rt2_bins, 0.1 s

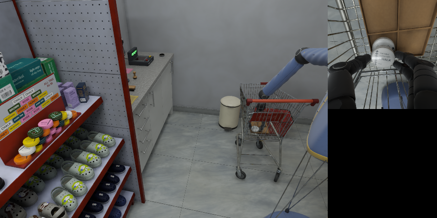R 573 -697 493, 4 2 -100, -94 -34 -4, 61, tips 0 -42 177, 15 41 178, -15 41 178. Base. Camera 193 1135 1803, 53 -66 -53, -80 -60 -5

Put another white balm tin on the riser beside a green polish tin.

0 127 129 133 128 128 128 180 128 128 128 128 128 128 128 128 128 128 128 128
